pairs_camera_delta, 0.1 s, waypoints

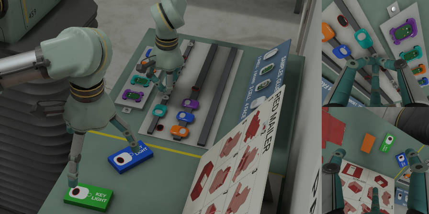R -132 86 994, -2 75 67, 36 -62 70, 142, tips 0 -82 147, 71 41 147, -71 41 147. L 12 -52 1433, -2 75 66, -95 -21 21, 0, tips 0 9 144, 7 -3 143, -7 -4 143. Camera 946, 2 -75 -66

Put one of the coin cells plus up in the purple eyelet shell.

R: position x=+0 y=+0 z=+0 rotation rx=-0.1 ry=+0.0 rz=+0.0 | L: position x=+1 y=+1 z=+1 rotation rx=-0.1 ry=+0.1 rz=-0.2 grip=+13 thumb thumb_x=+0 thumb_y=+6 thumb_z=+3 index index_x=+7 index_y=-4 index_z=+3 middle middle_x=-6 middle_y=-4 middle_z=+3
